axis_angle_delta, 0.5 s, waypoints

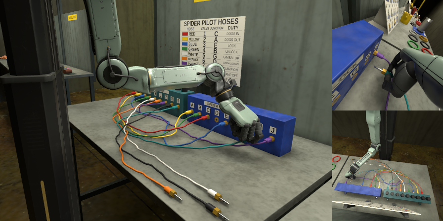R 541 -95 53, 14 11 -98, 39 -92 -5, 0, tips 22 45 128, 24 75 130, 8 54 76, -14 51 67. Base. Camera 69 -822 415, 24 93 -29, 97 -25 0

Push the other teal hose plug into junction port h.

position: 2.6 1.1 0.0; rotation: 0.38 -0.79 0.49 0.1; gripper: 0.0; thumb: 0.1 0.9 -0.4; index: 0.1 -0.8 -0.3; middle: 0.0 0.0 0.0; ring: 0.0 0.0 0.0
base: 0.0 0.0 0.0
